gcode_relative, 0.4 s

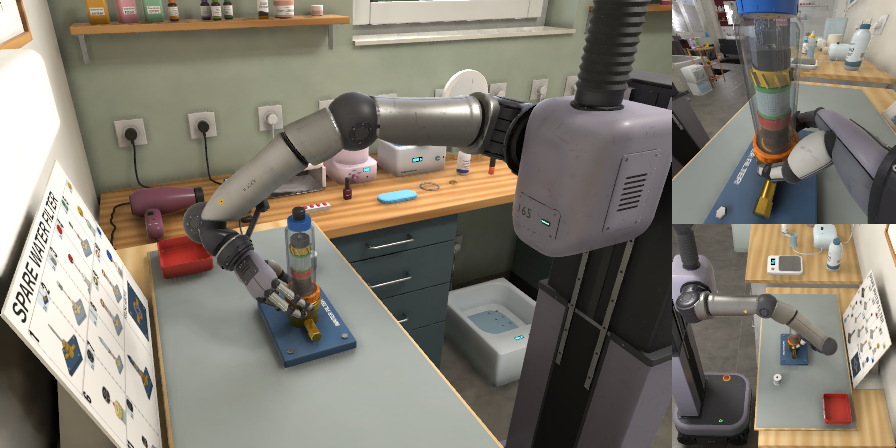R 466 -126 71, -74 10 -67, 14 99 -1, 51, tips 14 8 105, 21 71 105, 5 72 105, -8 36 47. Base. Camera 653 501 533, -33 -83 -45, -93 37 -1

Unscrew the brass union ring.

G91 G1 X-1.0 Y0.0 Z0.1 A0.3 B0.0 C0.8 S36.5
M100 (thumb) 0.3 -0.8 1.0
M100 (index) -1.0 -0.8 -0.2
